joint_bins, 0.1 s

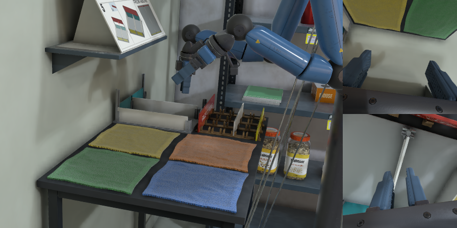R joints -4 8 95 -1 -100 -21, 494 -186 945, 5 -1 -100, -43 90 -3, 24. L joints 12 -27 144 9 -72 -11, 403 250 1097, 71 0 -71, 1 100 1, 94. Torso joints 822. Base. Camera 83 1574 1395, 24 -92 -30, -96 -27 6

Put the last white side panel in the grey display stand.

127 120 139 127 127 116 65 128 128 128 128 128 128 255 128 128 128 128
